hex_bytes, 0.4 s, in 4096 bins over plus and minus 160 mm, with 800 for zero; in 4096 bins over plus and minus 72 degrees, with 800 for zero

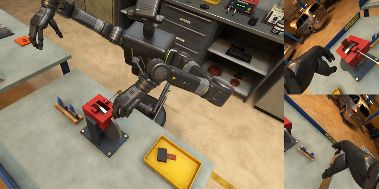R -371 435 672, 0 100 0, -49 0 -87, 96, tips 15 -12 123, 21 106 124, 4 106 125, -13 107 122, -28 104 102. L -22 540 382, -11 99 -3, 80 10 59, 21, tips 15 -29 125, 24 -64 126, 6 -65 125, -10 -41 66, -22 -39 59. Base. Camera 828, 8 74 66, 99 -10 0

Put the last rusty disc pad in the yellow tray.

7F1801804800800800000800800800800800800800800800800800800800800800B3F55D66E7927B96B0C8F800800800800800800800800800800800800800800800800800800
